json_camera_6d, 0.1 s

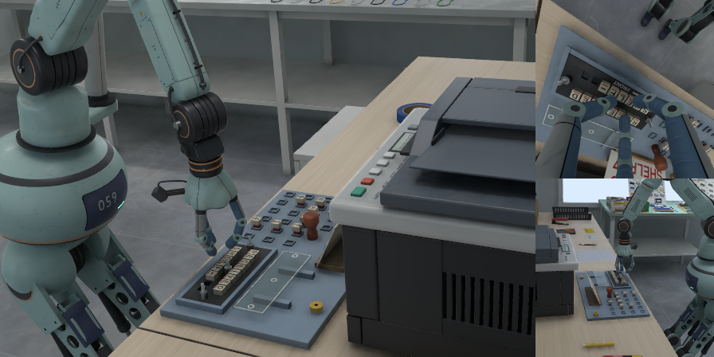R -93 118 1503, 10 88 46, 42 -45 79, 27, tips 0 -22 147, 19 11 147, -19 11 147. Base. Camera 811, -9 -90 -42
{"arm": {"position": [-0.093, 0.118, 1.503], "rotation": [-0.901, -0.117, 0.417, 0.422, -0.452, 0.786], "gripper": 0.027, "thumb": [0.000, -0.022, 0.147], "index": [0.019, 0.011, 0.147], "middle": [-0.019, 0.011, 0.147]}, "base": [0.000, 0.000, 0.000]}

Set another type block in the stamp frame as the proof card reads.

{"arm": {"position": [-0.075, 0.099, 1.544], "rotation": [-0.901, -0.111, 0.420, 0.422, -0.449, 0.787], "gripper": 0.027, "thumb": [0.000, -0.022, 0.147], "index": [0.019, 0.011, 0.147], "middle": [-0.018, 0.011, 0.147]}, "base": [0.000, 0.000, 0.000]}
